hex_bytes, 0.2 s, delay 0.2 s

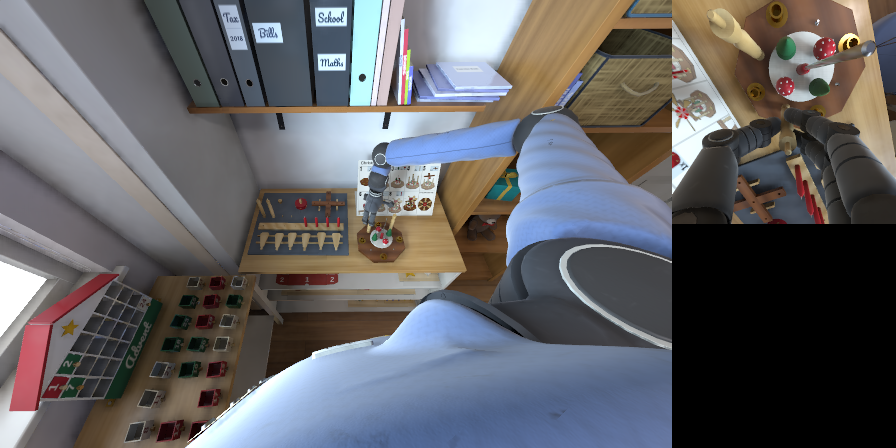R 167 859 664, 1 100 -1, -46 0 -89, 2, tips 0 -14 176, 15 9 177, -15 12 177. Base. Head -23 53. Camera 979, 0 80 60, 100 0 0

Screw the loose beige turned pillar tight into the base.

81C8078027DF816CB0FFF800800800800800800800800800800800800800800
